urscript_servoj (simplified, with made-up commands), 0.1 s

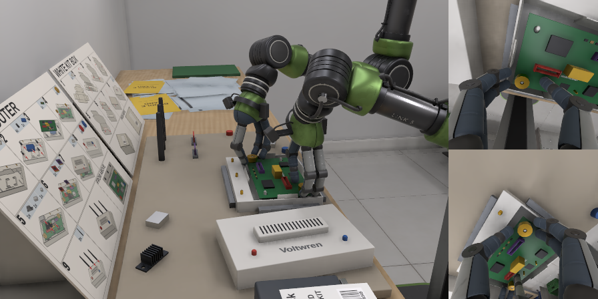R joints -15 0 110 16 -75 155, 485 -81 55, -3 -2 -100, -75 -66 4, 34, tips 0 -25 145, 12 25 146, -12 27 147. L joints -14 -7 117 35 -92 120, 408 77 55, 0 3 -100, 16 -99 -3, 47, tips 0 36 145, 12 -27 146, -12 -28 147. Torso joints 595. Base. Camera 643 804 435, -10 -92 -38, -99 11 -1
right: servoj([-0.2688, -0.0060, 1.9187, 0.2820, -1.3122, 2.7010])
right: rq_move(187)
right: set_thumb([0.000, -0.025, 0.145])
right: set_index([0.012, 0.025, 0.146])
right: set_middle([-0.012, 0.027, 0.147])
left: servoj([-0.2501, -0.1206, 2.0382, 0.6027, -1.6042, 2.0964])
left: rq_move(160)
left: set_thumb([0.000, 0.036, 0.145])
left: set_index([0.012, -0.027, 0.146])
left: set_middle([-0.012, -0.028, 0.147])
set_torso([0.595])
set_base([0.000, 0.000, 0.0000])

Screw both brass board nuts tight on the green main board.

right: servoj([-0.2672, -0.0040, 1.9139, 0.2826, -1.3102, 2.6992])
right: rq_move(169)
right: set_thumb([0.000, -0.031, 0.146])
right: set_index([0.012, 0.030, 0.147])
left: servoj([-0.2490, -0.1190, 2.0331, 0.6039, -1.6029, 2.0943])
left: rq_move(167)
left: set_thumb([0.000, 0.031, 0.146])
left: set_index([0.012, -0.030, 0.147])
left: set_middle([-0.012, -0.029, 0.147])
set_base([0.000, 0.000, -0.0003])
